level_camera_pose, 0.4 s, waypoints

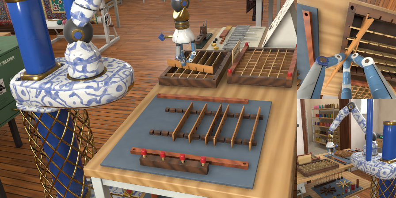R 91 562 1473, 1 100 -1, 65 0 76, 0, tips 0 -11 146, 6 3 145, -5 3 146. Base. Camera 671, -5 44 90, 99 12 0
R523641618501600499565500576000t500500500i500500500m500500500 B500500500

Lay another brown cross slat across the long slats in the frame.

R525643634502600500543500590005t500516491i483489488m518489487
